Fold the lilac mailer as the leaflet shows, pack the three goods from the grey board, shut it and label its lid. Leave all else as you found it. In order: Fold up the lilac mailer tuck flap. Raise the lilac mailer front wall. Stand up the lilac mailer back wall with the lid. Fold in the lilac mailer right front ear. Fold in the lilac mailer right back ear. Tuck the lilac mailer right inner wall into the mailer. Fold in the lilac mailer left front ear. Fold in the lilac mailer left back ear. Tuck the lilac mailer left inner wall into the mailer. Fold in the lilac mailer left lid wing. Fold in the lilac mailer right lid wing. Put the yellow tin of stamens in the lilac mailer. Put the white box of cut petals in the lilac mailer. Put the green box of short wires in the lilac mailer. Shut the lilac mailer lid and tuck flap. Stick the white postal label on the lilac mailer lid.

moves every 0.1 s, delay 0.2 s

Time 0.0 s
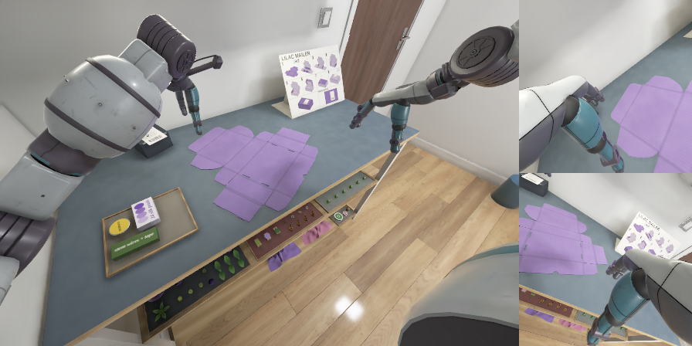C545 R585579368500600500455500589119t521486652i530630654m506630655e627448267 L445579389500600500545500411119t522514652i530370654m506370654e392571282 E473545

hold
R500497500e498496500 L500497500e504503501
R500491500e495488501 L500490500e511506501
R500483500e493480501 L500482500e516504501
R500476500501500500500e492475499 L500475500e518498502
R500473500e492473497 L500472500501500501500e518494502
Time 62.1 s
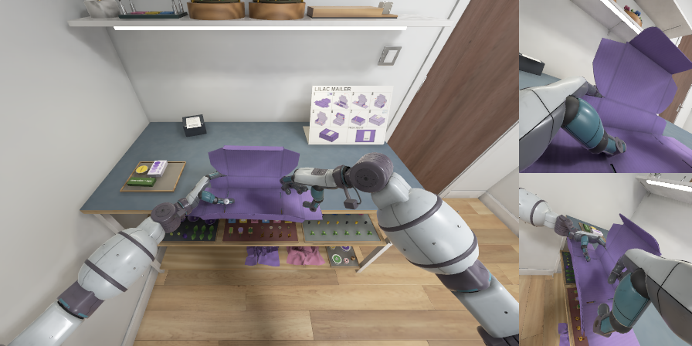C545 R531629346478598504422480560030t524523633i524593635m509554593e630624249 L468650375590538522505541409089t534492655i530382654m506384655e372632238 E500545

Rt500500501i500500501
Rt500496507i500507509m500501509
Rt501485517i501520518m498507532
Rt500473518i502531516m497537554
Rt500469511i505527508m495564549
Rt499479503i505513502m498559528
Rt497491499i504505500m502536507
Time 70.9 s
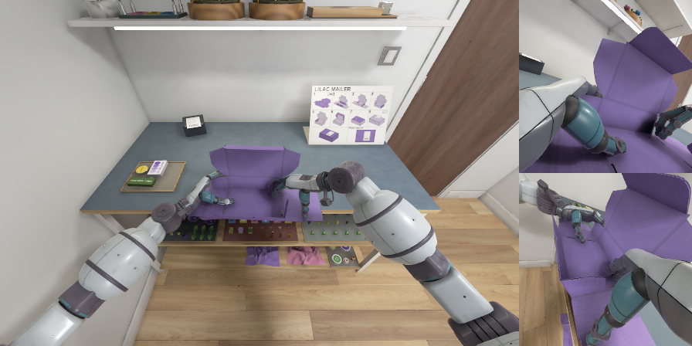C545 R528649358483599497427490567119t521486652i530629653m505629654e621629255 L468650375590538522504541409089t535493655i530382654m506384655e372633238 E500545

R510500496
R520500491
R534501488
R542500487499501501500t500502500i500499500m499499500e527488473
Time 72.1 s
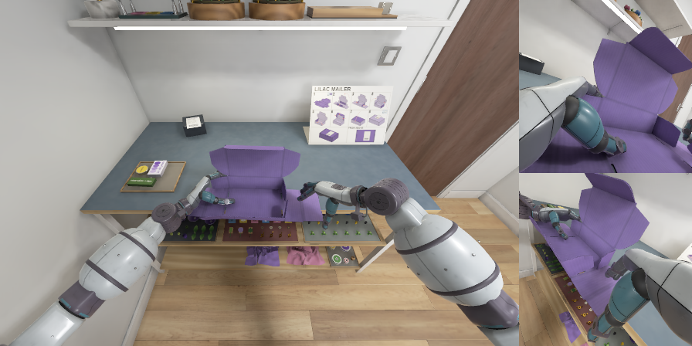C545 R549646346472596501452485586113t522491653i530621656m506627654e634625231 L468650375590538522504541409089t535493655i530382654m506384655e372633238 E500545

R507497490498516505500
R506497490498516505500t500502499m500495500
R506496490498517505500
R507497489498517506500t500503500i501503498m500496500
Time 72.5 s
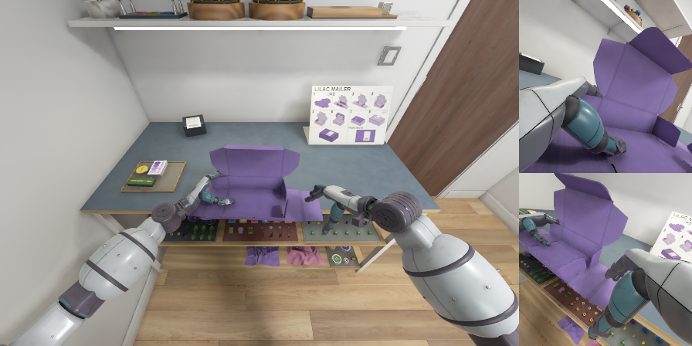C545 R552644342465594506476485596106t522494654i529618657m506623654e632629219 L468650375590538522504541409089t535493655i530382654m506384655e372633238 E500545

R507499487499516507500t500502500i500505498m500499500e477517468
R507503485500515508500t500510501i500504499m500496500
R507512480502512510500t499502500i500510497m500498500
R507520475504508513500t499503500i500506498m500495500
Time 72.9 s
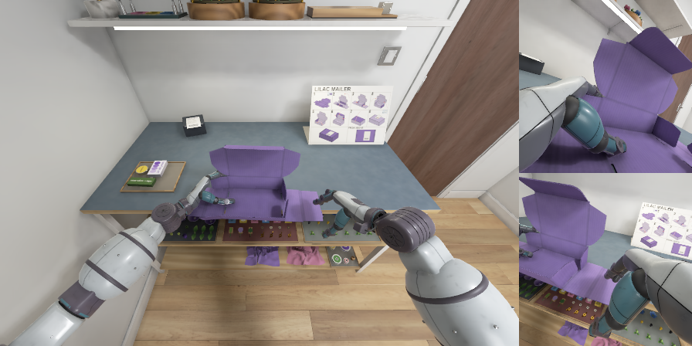C545 R555642335457589515505486599099t522499653i529617657m506619654e621637202 L468650374590538522504541409089t535493655i530382654m506384655e372632238 E500545

R507526472505506515500i500501498
R506530473506505516500t500502500i500496498m500497500
R503536480507504516500t500501500m500498500
R500540489506504516500i501499499
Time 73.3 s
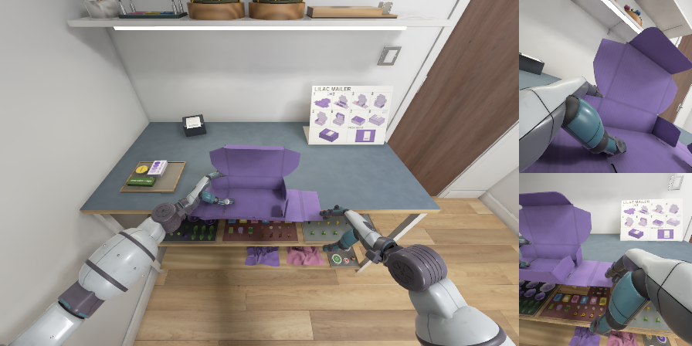C545 R557650325443578525518482597095t521502653i529619656m506615654e614637182 L468650375590538522504541409089t535493655i530382654m506384655e372632238 E500545

R498537496505504513500t500508500m500497500
R498530500504504509500t500501500i500498500m500500501
R499517501502502505500t500502500i500497500m500499500
R500506501500501502500t500496500i500497500m500501500
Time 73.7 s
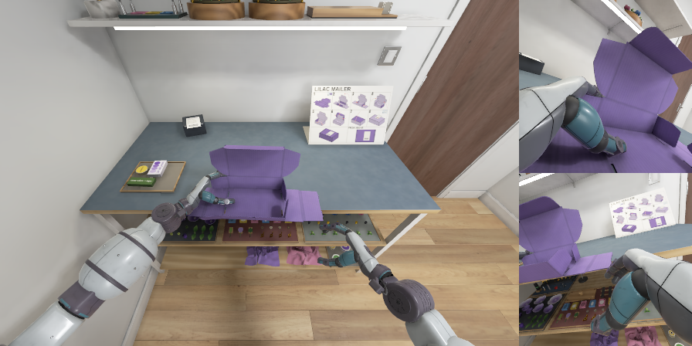C545 R557664321431563535528478594088t521506653i530617655m506612654e612632167 L468650374590538522504541409089t535493655i530382654m506384655e372633238 E500545

R500501501
hold
hold
hold
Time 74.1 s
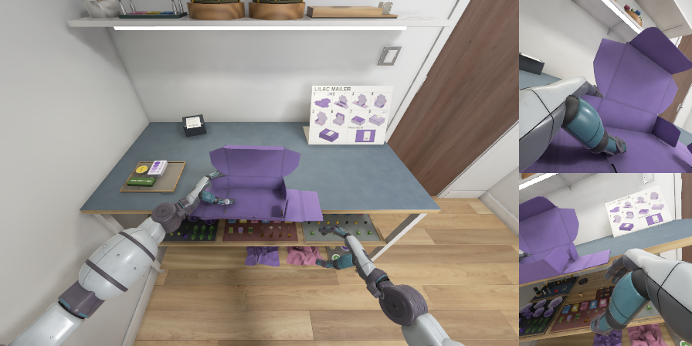C545 R557667321429560537530478593089t521503654i530614655m506613655e612632166 L468650374590538522504541409089t535493655i530382654m506384655e372632238 E500545

Re504498502
Re517491505
Re526485508
Re527484510
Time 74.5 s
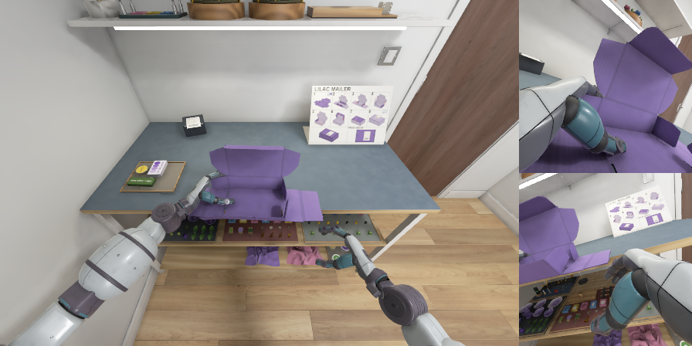C545 R557667321429560537530478593090t521503653i530613655m506613654e613631167 L468650375590538522504541409089t535493655i530382654m506384655e372632238 E500545

Re524485509
Re520487509
Re518488509
R499501500e516489508
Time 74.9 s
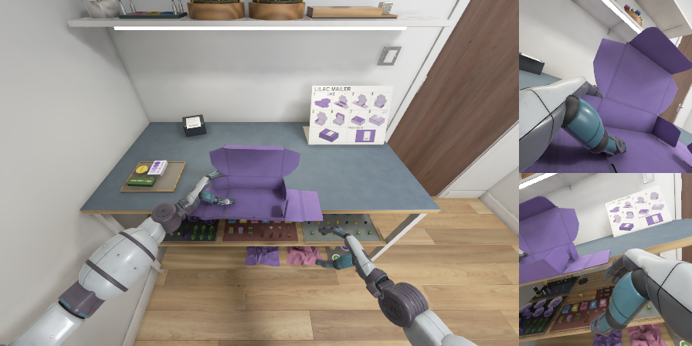C545 R557667322429560537530478593090t521503653i530613655m506613654e625624171 L468650375590538522504541409089t535493655i530382654m506384655e372633238 E500545

Re514490508
Re513491508
Re512492507
Re511492507
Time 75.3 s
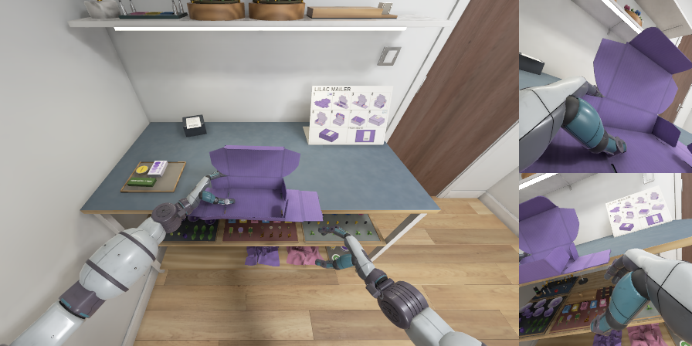C545 R557667322429560537530478593090t521503653i530613655m506613654e630621174 L468651375590538522504541409089t535493655i530382654m506384655e372633238 E500545

hold
Re510493507
hold
R500501502e510493508
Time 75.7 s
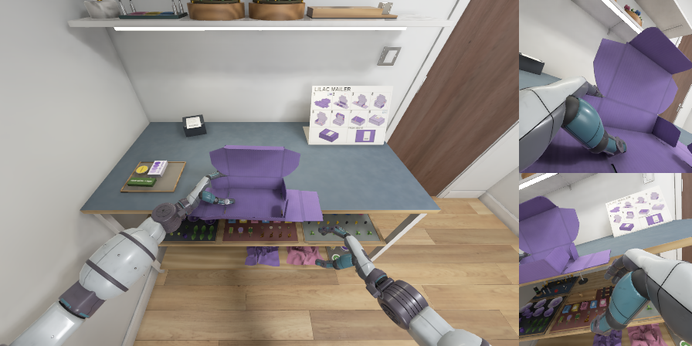C545 R557667321429560537530478593090t521503653i530613655m506613654e636617177 L468650375590538522505541409089t535493655i530382654m506384655e372633238 E500545

R500501509e508496513
R501500518e504502518
R500494526500501499500e502507522
R499486529e502508524
